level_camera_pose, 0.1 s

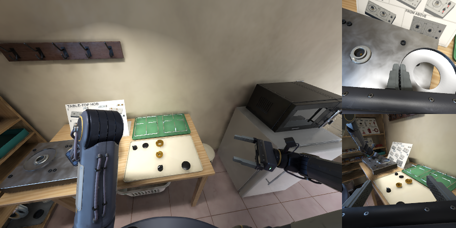R 283 413 301, -90 12 43, 43 -3 90, 110. L -462 594 419, -31 71 63, 90 0 44, 2. Base. Camera 727, 0 61 79, 100 0 0
R571603325410512543543497590110 L384649355469571563590500544002 B500500500

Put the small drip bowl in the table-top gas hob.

L371647352465571561587500549000
